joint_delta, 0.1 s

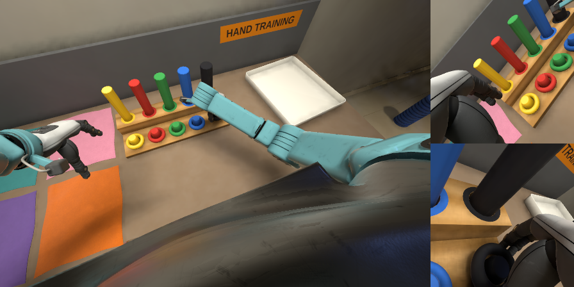R joints 36 12 -39 81 -9 -95 82, 535 -202 848, 0 0 -100, 64 -77 0, 65, tips 15 7 124, 21 88 125, 4 88 125. L joints 38 51 -36 139 42 -91 46, 399 197 1032, 0 0 -100, -97 26 0, 96, tips 15 12 123, 21 -106 124, 4 -106 125. Torso joints 370. Base. Head -22 61. Camera 108 -25 1409, 45 -18 -87, -38 -93 0

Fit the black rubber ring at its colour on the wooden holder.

R498498499491497509504485t500508500i500493500m500498500 Li500500500 B500500500
